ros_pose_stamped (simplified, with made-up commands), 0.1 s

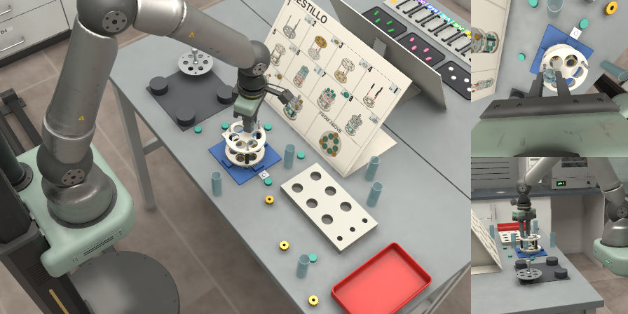R 475 -88 949, 0 1 -100, -86 -51 0, 24. Base. Camera -67 -767 2004, 35 47 -81, 81 -59 0
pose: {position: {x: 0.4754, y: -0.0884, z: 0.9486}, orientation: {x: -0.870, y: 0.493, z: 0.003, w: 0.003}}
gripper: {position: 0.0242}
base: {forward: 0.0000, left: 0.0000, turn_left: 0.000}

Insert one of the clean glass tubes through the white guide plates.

pose: {position: {x: 0.4754, y: -0.0884, z: 0.9488}, orientation: {x: -0.870, y: 0.493, z: 0.003, w: 0.003}}
gripper: {position: 0.0392}
base: {forward: 0.0000, left: 0.0001, turn_left: 0.000}
